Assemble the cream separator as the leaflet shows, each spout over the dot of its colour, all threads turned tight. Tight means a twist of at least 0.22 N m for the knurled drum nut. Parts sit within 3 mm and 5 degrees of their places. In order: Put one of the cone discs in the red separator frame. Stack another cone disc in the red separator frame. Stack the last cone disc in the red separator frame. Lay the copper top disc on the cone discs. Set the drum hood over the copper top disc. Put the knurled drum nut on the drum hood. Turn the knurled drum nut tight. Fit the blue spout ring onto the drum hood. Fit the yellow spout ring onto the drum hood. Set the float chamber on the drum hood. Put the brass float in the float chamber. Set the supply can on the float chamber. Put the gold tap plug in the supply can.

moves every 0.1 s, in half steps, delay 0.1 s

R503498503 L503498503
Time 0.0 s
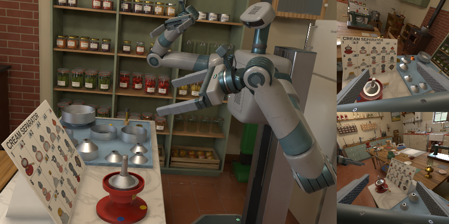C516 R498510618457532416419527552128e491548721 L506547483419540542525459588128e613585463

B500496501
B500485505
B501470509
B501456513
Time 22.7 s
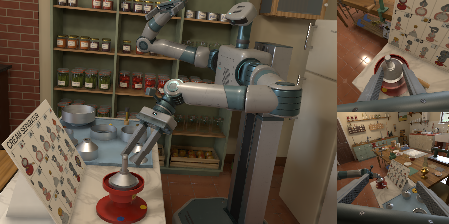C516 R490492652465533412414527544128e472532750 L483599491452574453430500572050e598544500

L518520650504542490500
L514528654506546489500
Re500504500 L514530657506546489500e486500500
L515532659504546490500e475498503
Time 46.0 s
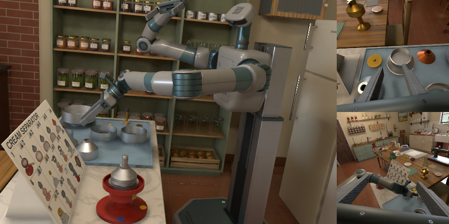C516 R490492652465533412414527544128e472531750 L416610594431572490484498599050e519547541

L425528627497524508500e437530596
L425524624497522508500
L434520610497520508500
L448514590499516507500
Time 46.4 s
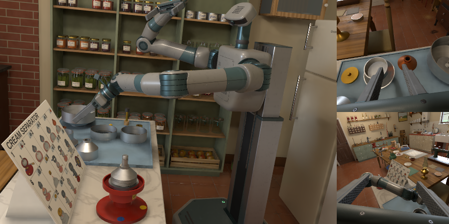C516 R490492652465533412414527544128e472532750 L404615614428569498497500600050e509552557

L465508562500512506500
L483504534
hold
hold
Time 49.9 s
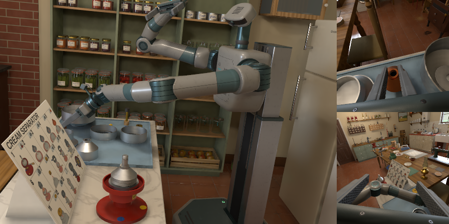C516 R490492652465532412414527544128e472532750 L387626623426567502503500600027e504560572

L519384473500496500500
L536382445500490500500e520430438
L553394420500486500500e532432421
L568422395500482500500e542446406
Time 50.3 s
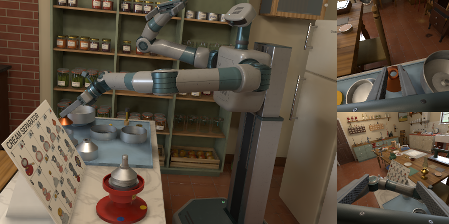C516 R490492653465532412414527544128e472532750 L390611618426567500500500600027e505552567

L576442381500480500500e552458402
L582460372500478500500e559470400
L583468368500478500500
L585470367500476500500
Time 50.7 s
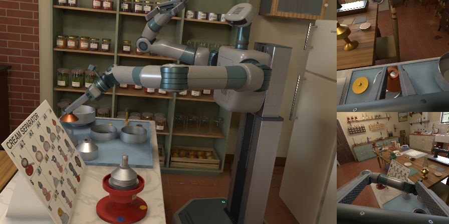C516 R490492652465532412414527544128e472532750 L403601597426566491488500599027e515543547

L585472367501476499500
L585472367500476500500e573484414
L585472367500476500500e577482419
L585472367500476500500e580480424
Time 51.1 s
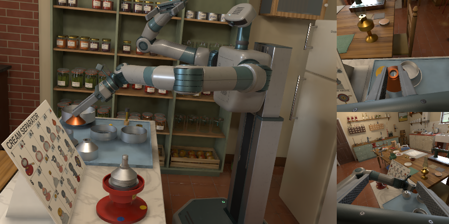C516 R490492652465532412414527544128e472532750 L416596576427566482476500597027e528540532

L585474367500476500500
L583472368500476497500
L585470369500476497500
L585470369500476500500e587488440
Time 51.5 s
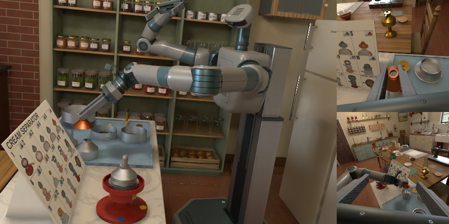C516 R490492652465533412414527544128e472532750 L427593558430567474465500594027e538539523

L586472368500476500500e590492443
L585472369500478500500e591492447
L586474371500478500500e591496453
L586472371500478500500e591496458
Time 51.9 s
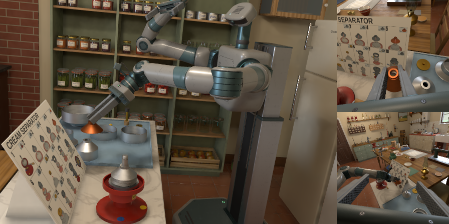C516 R490492652465532412414527544128e472532750 L442588534435567465452500588027e557537511

L586470371500476500500e594496461
L586470371499476499500e592498466
L586470371499476499500e591498470
L585470372499476499500e587502474
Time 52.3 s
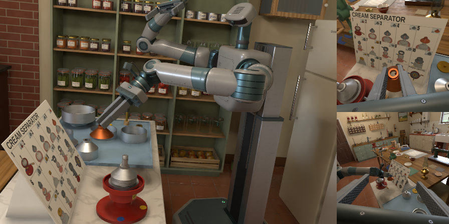C516 R490492652465533412414527544128e472532750 L455584514440567457442500581027e572537505

L585470372499476501500e585502478
L585470372499476501500
L585474375500478500500
L578482388500480500500
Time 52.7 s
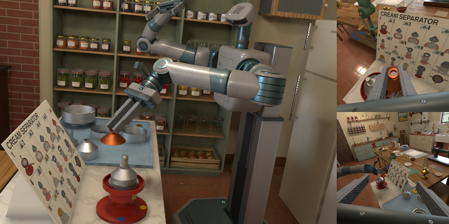C516 R490492652465533412414527544128e472532750 L467581495445567450433500574027e583537502

L566498405500482500500
L549520433
L532538458497492500500
L517550480
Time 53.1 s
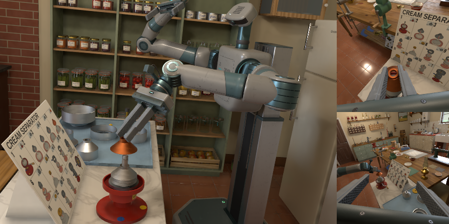C516 R490492652465533412414527544128e472532750 L477582480450567445426500568027e595540500

L507552493
L503536500500498500500
hold
hold
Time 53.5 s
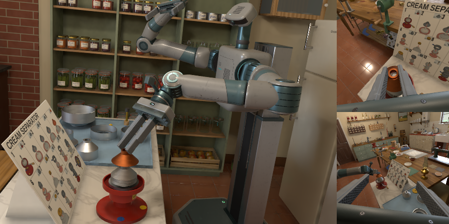C516 R490492652465533412414527544128e472532750 L478589478450567445425500567027e595542500

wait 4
L501496504
L500496506
hold
hold
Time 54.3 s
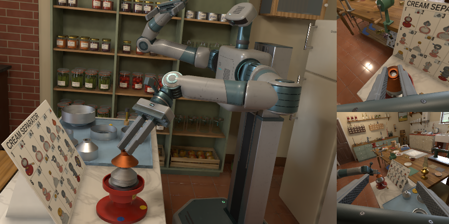C516 R490492652465533412414527544128e472532750 L478590479451567445425500567027e595542500

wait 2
L503502503
L503510503
L503518503
L503524503e493502501
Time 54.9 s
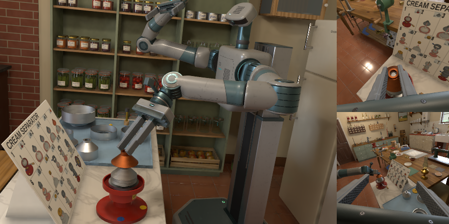C516 R490492652465533412414527544128e472532750 L478591479451567445425500567027e595542500

L503530503e497502500
L501530504
L501528504
L503522503
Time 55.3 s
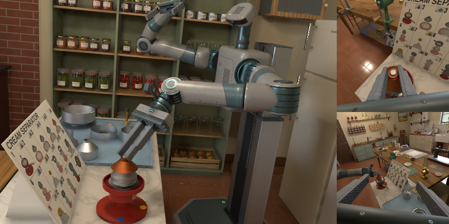C516 R490492652465533412414527544128e472532750 L478595479451567445425500567027e595543500

L501514501
hold
hold
hold
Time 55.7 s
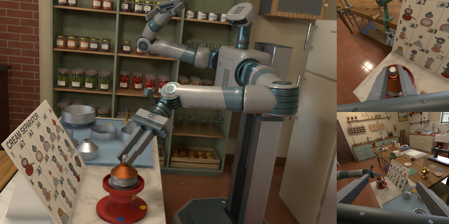C516 R490492652465533412414527544128e472532750 L478598479451567445425500566027e594543500

L503498503500500500515
hold
hold
hold
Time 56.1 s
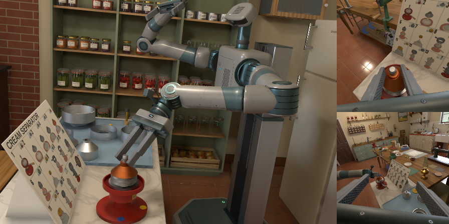C516 R490492652465533412414527544128e472532750 L478599479451567445425500566042e594543500

L503494506
L513482516
L521468530500502500514
L523456561500506500500
L515454589500512500500
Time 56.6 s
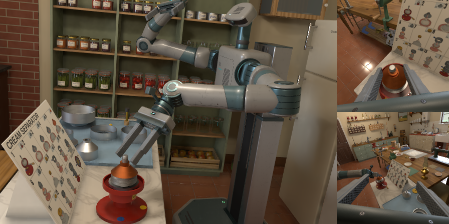C516 R490492652465533412414527544128e472532750 L480595483450567445426500567056e597543500

L488472613500518500500
L462496624500524497500e453492504
L441514631500530497500e432490508
L434522632501532496500e419492512
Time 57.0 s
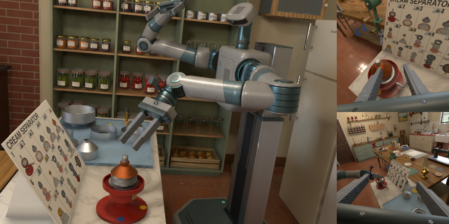C516 R490492652465533412414527544128e472532750 L476593501444567451434501575056e592542501

L431522632503532497500e416494515
L432522634503532497500e414496518
L432524634501532499500
L432524634501532499500
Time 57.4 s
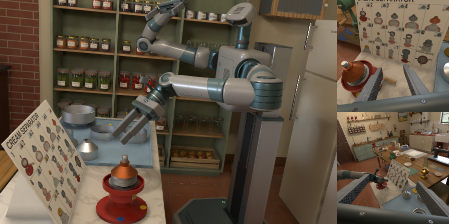C516 R490492652465533412414527544128e472532750 L465597522438569462448501586056e579541503

L432524634501534499500
L432522634501534499500e408506532
L435522634501534499500e411502534
L435522634501532499500e406502539
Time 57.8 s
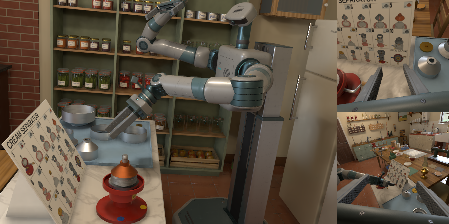C516 R490492652465533412414527544128e472532750 L454601542433570474465501594056e565542507

L438524631501532499500e410506543
L439520624501530499500e412506544
L451520604501526499500
L461512580501520499500
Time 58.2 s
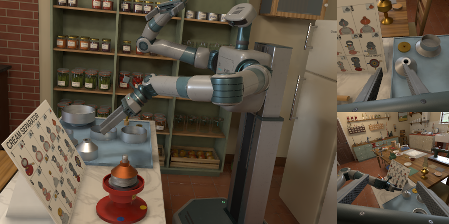C516 R490492652465533412414527544128e472532750 L445605560431570484479501598056e554542512

L478508549
L490502527
hold
hold
